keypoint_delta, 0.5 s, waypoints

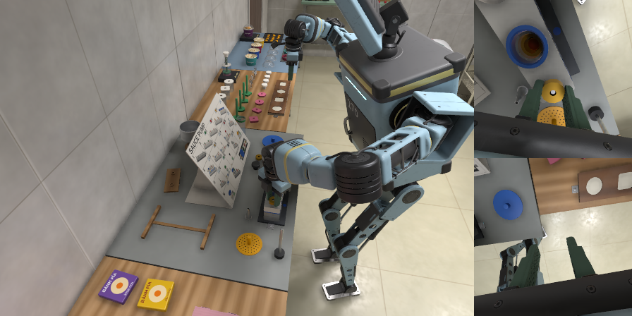R 229 632 1340, -1 100 1, 14 0 99, 40. L 104 816 740, 1 100 0, 61 0 -79, 29. Base. Camera 916, -2 64 77, 100 3 0

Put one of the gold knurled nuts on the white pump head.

R500500500 L500501499452501502548500502 B500500500
